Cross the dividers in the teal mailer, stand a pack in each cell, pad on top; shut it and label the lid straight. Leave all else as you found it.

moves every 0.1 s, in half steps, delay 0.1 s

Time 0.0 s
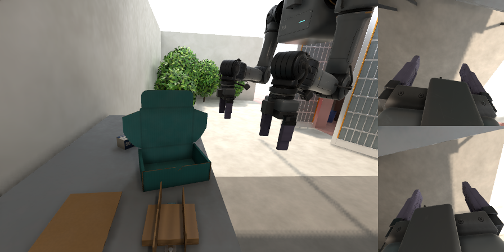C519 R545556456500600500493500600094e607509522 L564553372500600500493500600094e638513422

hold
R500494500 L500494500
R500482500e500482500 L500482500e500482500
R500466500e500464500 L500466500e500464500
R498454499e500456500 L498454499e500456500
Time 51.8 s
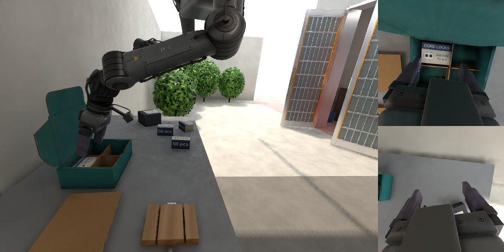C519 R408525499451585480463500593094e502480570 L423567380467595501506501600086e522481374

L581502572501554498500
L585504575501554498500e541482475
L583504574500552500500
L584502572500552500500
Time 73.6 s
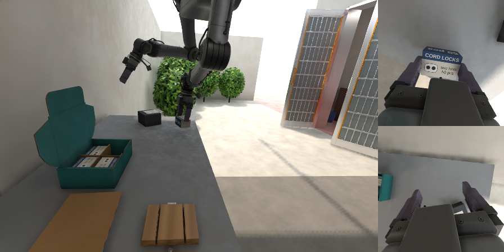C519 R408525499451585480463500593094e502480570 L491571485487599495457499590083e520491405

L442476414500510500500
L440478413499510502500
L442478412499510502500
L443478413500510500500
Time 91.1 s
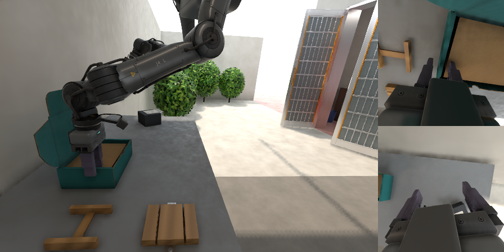C519 R408525499451585481463500593094e502480570 L434576361500600500494500600036e509485388

hold
hold
hold
hold
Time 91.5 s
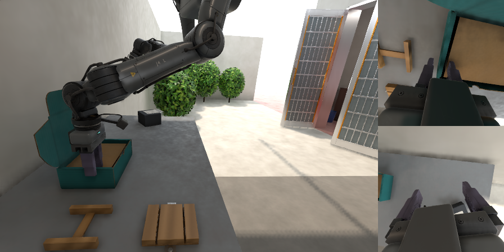C519 R408525499451585481463500593094e502480570 L434576361500600500494500600026e509485388

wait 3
L500500500500500500497
L500500500500500500497
L500500500500500500497
L500500500500500500497
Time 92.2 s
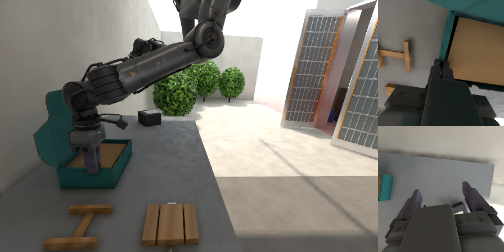C519 R408525499451585481463500593094e502480570 L434576361500600500494500600009e509485388

L500500500500500500497
hold
hold
L501500527500498500500
L503500556500496500500
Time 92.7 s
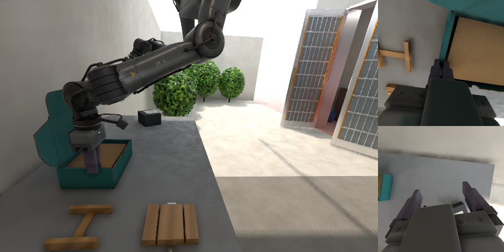C519 R408525499451585480463500593094e502480570 L434576361500600500494500600009e509485388

L505500571500496500500
L505500567500494500500
L504498565500494500500
L504498568500496500500
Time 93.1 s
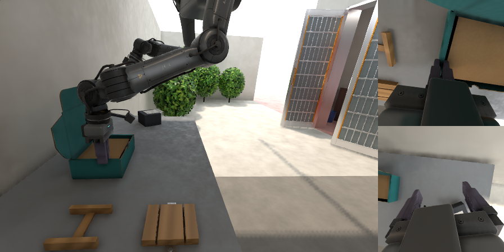C519 R408525499451585481463500593094e502480570 L435576376500600500490500599009e514488395

L504500568500496500500
L504500568502494501500
L504498565
L504500568500496500500
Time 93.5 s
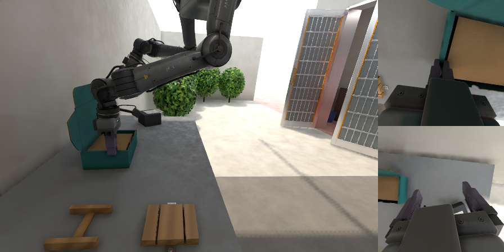C519 R408525499451585481463500593094e502480570 L436576392500600500486500599009e519490402

L503500567500494500500
L504498568500494500500
L504498565500496500500
L503500563502496501500
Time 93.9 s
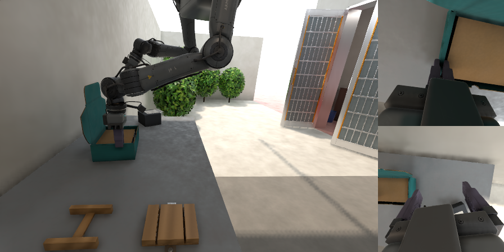C519 R408525499451585481463500593094e502480570 L437576407500600499481501598009e521491406

L504500558
L503500553500498500500
L503500548500496500500
L503500548500496500500
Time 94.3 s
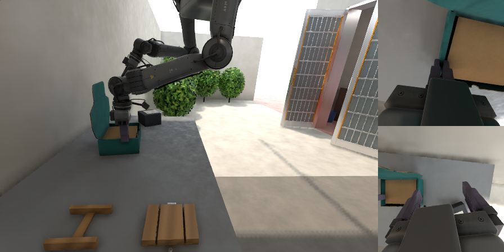C519 R408525499451585481463500593094e502480570 L437576419500600500478500598009e522491409

L502500550
L502500547500498500500
L501500530
hold
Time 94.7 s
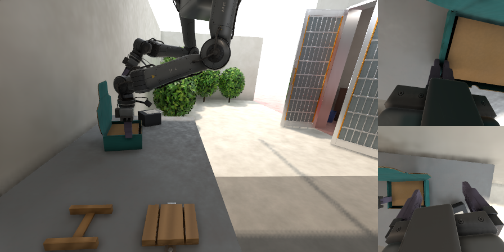C519 R408525499451585481463500593094e502480570 L438576427500600499476501597009e521491411

hold
hold
L500500500500500500521
hold
hold
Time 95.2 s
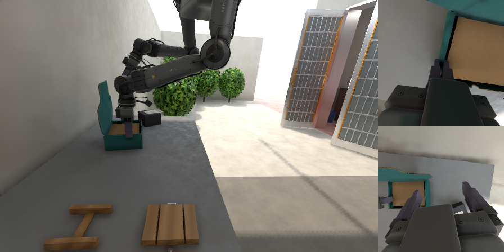C519 R408525499451585481463500593094e502480570 L438576428500600499476501597009e521491411

hold
hold
hold
R500500500500500500460 L501496498
R500500500500500500460 L501478498
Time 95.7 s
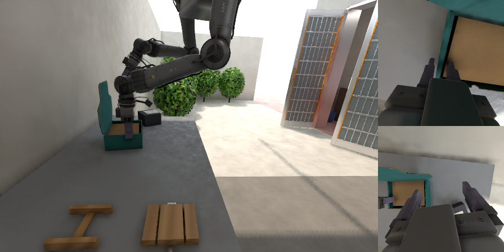C519 R408525499451585481463500593094e502480570 L438576428500600499476501597030e522491411

R500500500500500500460 L498458499501500503500
L496452499497498512500
L494456498493498524500
R500500500500500500460 L493464495492498533500
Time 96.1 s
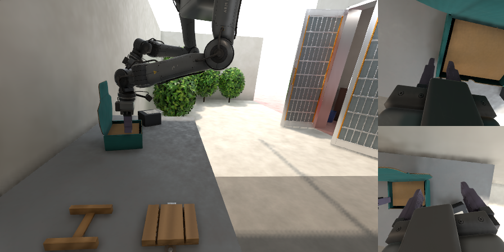C519 R408525500451585480463500593080e502480570 L437569428496600499475500597030e525491410

R500500500500500500462 L492474497491498535500
L496486499494500523500
L497496501499500509500
hold
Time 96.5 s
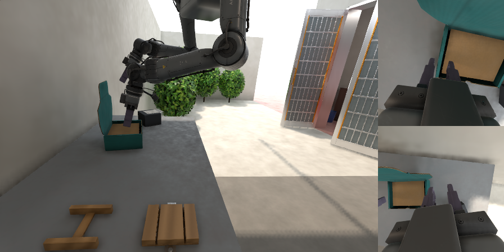C519 R408525499451585480463500593028e503480570 L436563427474596492474501597030e531489395

hold
R501498498
R500490500e499488502 L501490498e498488499
R500474500e499472502 L500474500e498472499
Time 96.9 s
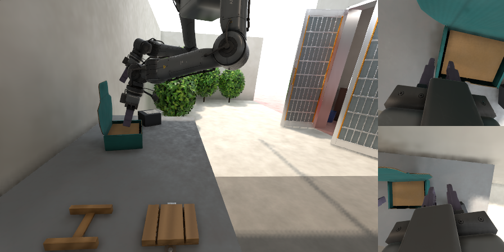C519 R408525499451585480463500593028e502480570 L436563427473596493474500597030e531489395

R500460500e500460500 L498460499e498460499
R500452500e503460495 L500452500e500458500
R500450500e505462493 L500450500e503458499
R500454500e502462497 L500454500e500460500
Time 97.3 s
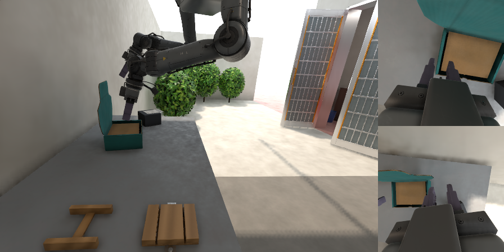C519 R408517500451585481463500593028e503473570 L436554427474596493474500597030e531482395

R500462500e499460502 L500462500e500460500
R500474500e494456508 L500474500e497460501
hold
hold
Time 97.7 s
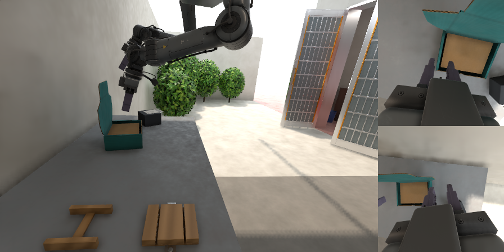C519 R408508499451585481463500593028e503464570 L436546427474596493474500597030e531473395

hold
hold
hold
R498470496500498500500 L524500475502510501500
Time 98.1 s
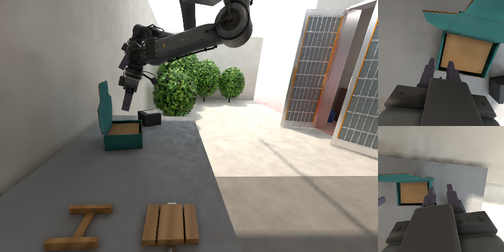C519 R408508499451585480463500593028e502463570 L436546427473596493474500597030e531472395

R494448491501494498500 L548500451502522504500
R490484476507480497500 L568500433502530504500
R479534466513464495500 L573498429504534505500
R474556468515454493500 L575500430504536505500e582462452
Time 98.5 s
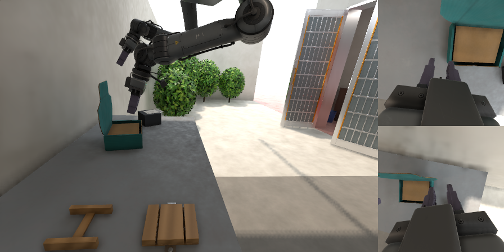C519 R406504496455586478453498588028e506468558 L447546416471596499491498600030e543469391

R482562466514448490500 L576500424503534507500
R485562468517446490500 L575500423504534505500
R485560473518444491500 L576500428504536505500
R485556475517444492500 L574500427504536505500
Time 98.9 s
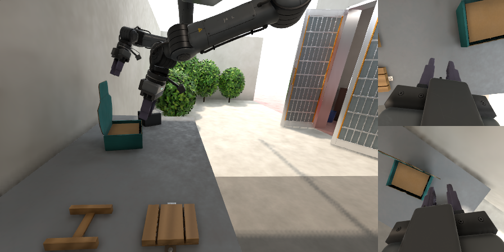C519 R402518489470592474423493563028e495474542 L464546400468594510518496598030e559460379

R491552477517444492500 L572500423504538505500
R492542483518444491500 L555500416504538505500
R492534487517444490500 L529500415505538506500
R491532489517444490500e441492452 L474498446504538508500
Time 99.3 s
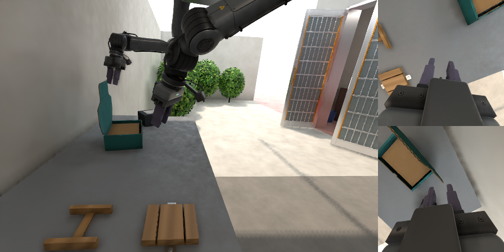C519 R400529484489597478402493518028e474473535 L478546380468592524549495587030e564443360

R494534491518446491500e457492446 L423498489503538507500
R494530491517450492500e463492458 L399500523504538505500
R493526493515456493500e468492473 L397500541504538505500
R496516495508474496500e480494486 L400498550504538505500
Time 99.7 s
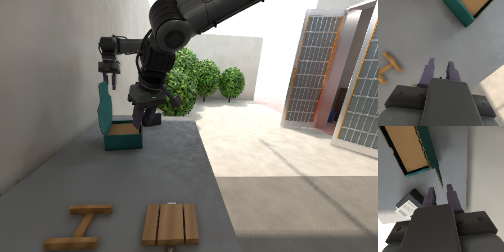C519 R398536482502599489402499479028e465472527 L459546382472590535572495569030e545451359

L405498551504536505500
L405498551504534505500
L405500551504534505500
L405498551501534506500
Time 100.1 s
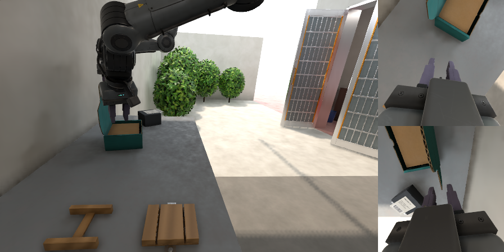C519 R398537482503599490403500476028e465471526 L440545392478588543586497550030e527456362

L406498549501532506500
L416498545502530504500
L429500536502526504500
L460500519501514503500
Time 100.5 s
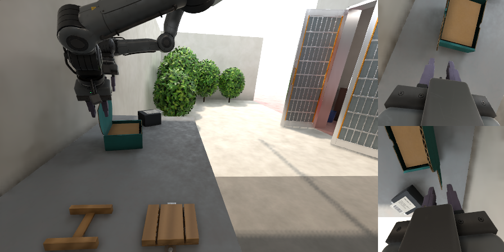C519 R398537482503599490403500476028e465471526 L421545403486586549596499528030e500456369

L488500507
L504502498500500500500
hold
hold
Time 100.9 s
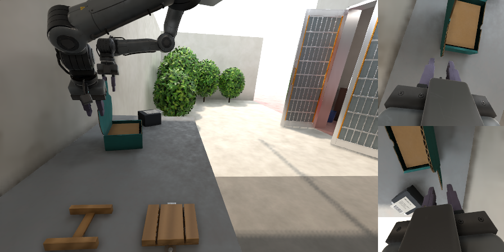C519 R398537482503599490403500476028e465471526 L418545404488586550597500524030e493455372

R499514497 L499516509
R501528496 L498532518
R500532500 L495538525
R501532498 L493536522
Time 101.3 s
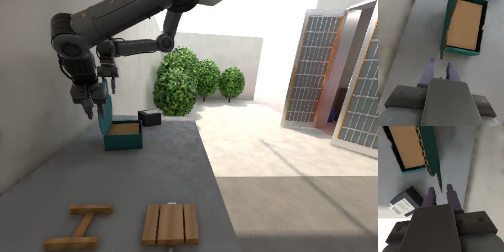C519 R398541482503599490403500476028e463471531 L417551407488586550597500524030e490455376

R501532496 L494536520
R502530497 L496534519500498500500
R501518498 L498520513
L499506504
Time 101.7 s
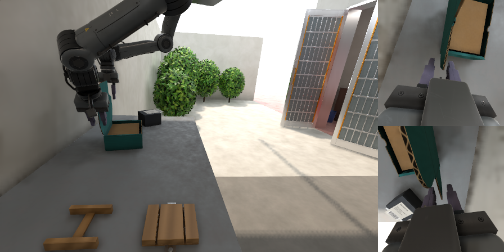C519 R398547481503599490403500476028e461470534 L416557412487586550597500525030e485456381

hold
R500498500500500500472 L498500499500500500470
L500500500
R500500500
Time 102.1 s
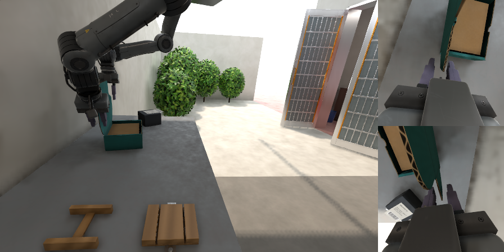C519 R398547481503599490403500476028e461470534 L416557411487586550597500525030e485456381

hold
hold
hold
hold
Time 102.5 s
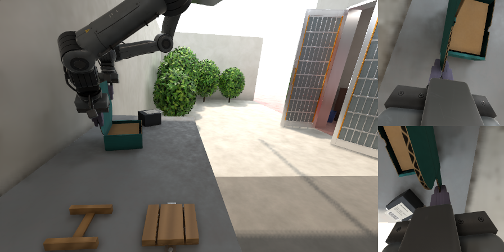C519 R398547481503599490403500476002e461470534 L416557411487586550597500525006e485456381

hold
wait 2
R503500502502512501500 L505500503500488500500
R509500501501526503500 L511500505500474500500
R516500501499536502500 L519502508500464500500
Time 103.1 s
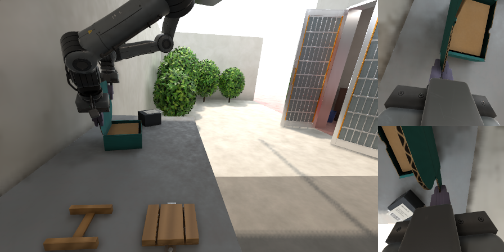C519 R399547481502599490402500482002e462471534 L416557412484586549595500531006e488457380

R519500501500542500500 L520500509501458503500
R521500497499548502500 L521502512501452503500
R524502497499554502500 L520502516501448503500
R525502495498554503500 L520502521501446506500
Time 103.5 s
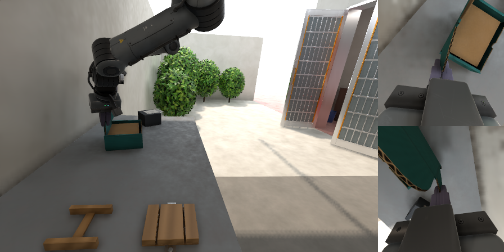C519 R403547481497599489401498516002e471473536 L420557413468586541580501560006e507464379

R524502493498554503500 L519502522500444507500
R526502491497554505500 L516504526502444508500
R524502490497554505500 L515504527502446508500
R523504487494554505500 L512506528502446508500
